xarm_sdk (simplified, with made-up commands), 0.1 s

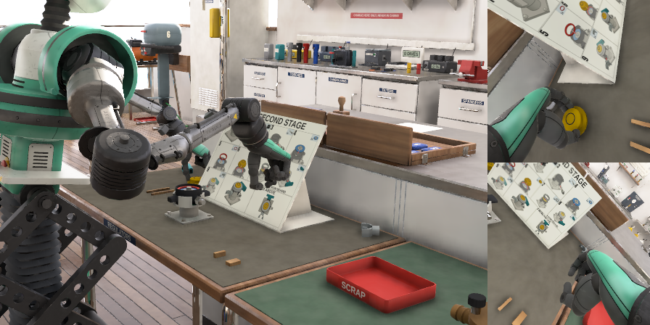R 398 -346 157, -1 -1 -100, 97 26 -2, 5, tips 17 32 106, 18 62 108, 7 43 74, -10 40 66, -21 39 59. L 591 274 25, 0 0 -100, -71 70 0, 41, tips 15 -18 124, 24 -74 126, 7 -74 125, -9 -41 57, -21 -40 52. Base. Camera -433 -1445 545, 56 80 -23, 82 -57 1
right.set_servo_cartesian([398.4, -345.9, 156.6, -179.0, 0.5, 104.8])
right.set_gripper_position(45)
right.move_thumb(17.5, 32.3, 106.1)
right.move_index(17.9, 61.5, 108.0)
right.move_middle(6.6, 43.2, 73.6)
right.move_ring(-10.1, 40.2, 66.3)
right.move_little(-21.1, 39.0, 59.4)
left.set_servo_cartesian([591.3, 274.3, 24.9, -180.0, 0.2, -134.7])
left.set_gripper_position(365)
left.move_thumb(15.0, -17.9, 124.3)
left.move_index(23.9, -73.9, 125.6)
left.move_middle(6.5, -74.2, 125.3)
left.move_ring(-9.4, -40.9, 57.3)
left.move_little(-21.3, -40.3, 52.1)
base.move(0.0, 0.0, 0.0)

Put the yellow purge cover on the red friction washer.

right.set_servo_cartesian([398.2, -345.9, 156.7, -179.0, 0.5, 104.8])
right.move_thumb(17.6, 32.1, 105.9)
right.move_index(17.8, 61.3, 107.9)
right.move_middle(6.5, 43.3, 73.8)
right.move_ring(-10.2, 40.4, 65.6)
right.move_little(-20.8, 38.9, 59.4)
left.set_servo_cartesian([589.4, 271.4, 59.5, -180.0, 0.2, -135.2])
left.set_gripper_position(237)
left.move_thumb(15.9, -34.7, 121.4)
left.move_index(22.7, -65.0, 124.2)
left.move_middle(6.4, -66.3, 123.2)
left.move_ring(-10.4, -41.7, 56.6)
left.move_little(-20.9, -40.3, 52.1)
base.move(0.0, 0.1, 0.0)
